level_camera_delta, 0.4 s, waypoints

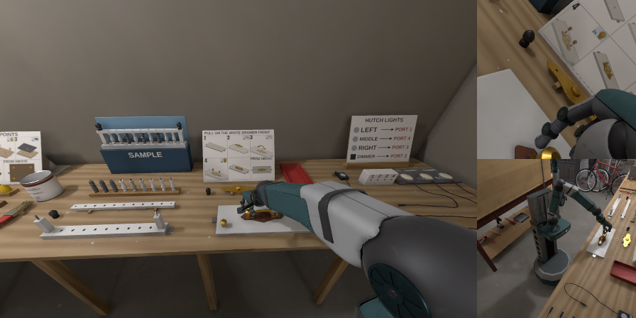R 42 547 469, 0 100 0, -27 0 96, 4, tips -2 33 125, 32 60 126, 6 45 70. Base. Head 12 31. Camera 1451, 0 52 86, 100 0 0

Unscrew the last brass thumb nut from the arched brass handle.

R500500500500500500513t519493500i483508500m500500500 B500500500 E500501
